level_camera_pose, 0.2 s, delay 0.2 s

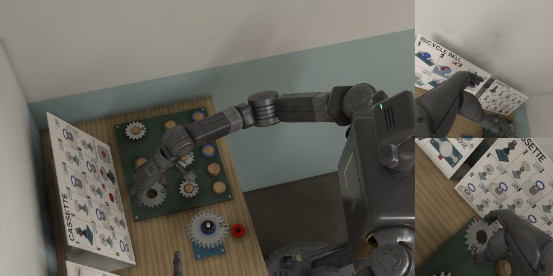R -145 1644 812, -1 100 0, -87 0 -50, 83, tips 15 -3 124, 24 95 125, 6 95 125, -10 41 58, -22 41 52. L -93 1288 443, -35 34 87, 79 -39 47, 96, tips 15 12 123, 21 -106 124, 4 -106 125, -13 -107 122, -28 -104 102. Base. Camera 1703, 1 85 52, 100 -1 0
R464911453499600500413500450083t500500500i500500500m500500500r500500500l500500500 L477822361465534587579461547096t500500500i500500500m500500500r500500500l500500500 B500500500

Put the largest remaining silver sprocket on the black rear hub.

R475894444501600500413501450069t500508502i499495501m500497500r499500500
